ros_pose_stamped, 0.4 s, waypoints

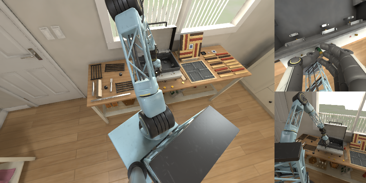R 451 -422 175, -16 -22 -96, -66 -70 27, 9, tips 0 -13 174, 30 7 173, 0 19 179, -30 8 175. Base. Camera -6 163 954, 42 -32 -85, -60 -80 0
pose: {position: {x: 0.4513, y: -0.4217, z: 0.1745}, orientation: {x: 0.921, y: -0.363, z: -0.036, w: 0.135}}
gripper: {position: 0.0086}
thumb: {thumb_x: 0.0000, thumb_y: -0.0134, thumb_z: 0.1741}
index: {index_x: 0.0303, index_y: 0.0074, index_z: 0.1727}
middle: {middle_x: 0.0000, middle_y: 0.0185, middle_z: 0.1789}
ring: {ring_x: -0.0303, ring_y: 0.0081, ring_z: 0.1753}
base: {forward: 0.0000, left: 0.0000, turn_left: 0.000}

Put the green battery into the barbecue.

pose: {position: {x: 0.4482, y: -0.4165, z: 0.1635}, orientation: {x: 0.923, y: -0.360, z: -0.052, w: 0.125}}
gripper: {position: 0.0000}
thumb: {thumb_x: 0.0000, thumb_y: -0.0037, thumb_z: 0.1697}
index: {index_x: 0.0303, index_y: 0.0073, index_z: 0.1758}
middle: {middle_x: 0.0000, middle_y: 0.0071, middle_z: 0.1751}
ring: {ring_x: -0.0303, ring_y: 0.0078, ring_z: 0.1752}
